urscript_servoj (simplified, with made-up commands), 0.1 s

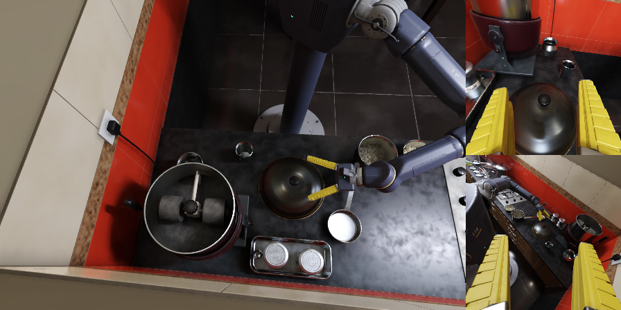R joints 12 115 30 127 -29 60 -61, 320 -211 649, 24 84 -49, 97 -18 17, 110. L joints 18 77 -35 110 -54 34 -66, 538 358 181, 52 -76 -39, -75 -62 22, 110. Camera 892 401 1157, -24 -29 -93, -66 75 -7
right: servoj([0.2117, 2.0026, 0.5222, 2.2125, -0.5144, 1.0484, -1.0653])
right: rq_move(0)
left: servoj([0.3186, 1.3399, -0.6148, 1.9136, -0.9443, 0.6004, -1.1482])
left: rq_move(0)

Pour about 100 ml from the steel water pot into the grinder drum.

right: servoj([0.2120, 2.0023, 0.5219, 2.2123, -0.5149, 1.0493, -1.0655])
left: servoj([0.3064, 1.2385, -0.5923, 1.9393, -0.9262, 0.4809, -1.1334])
